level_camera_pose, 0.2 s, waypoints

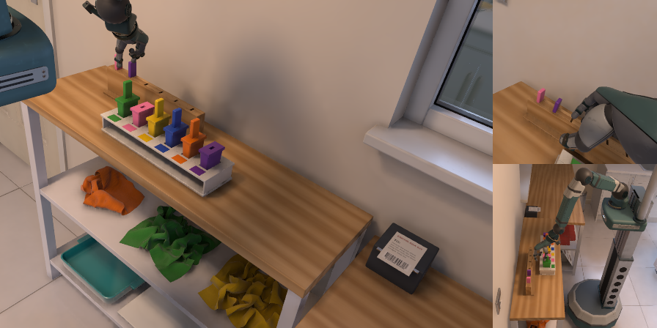R -250 558 1204, -26 95 18, 60 1 80, 21, tips 15 22 125, 15 72 126, 6 43 74. Camera 737, 9 58 81, 99 -15 0
R438640551474595518560501580021t500500500i500500500m500500500

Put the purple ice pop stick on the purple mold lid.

R437645570476595517561501579021m500500499
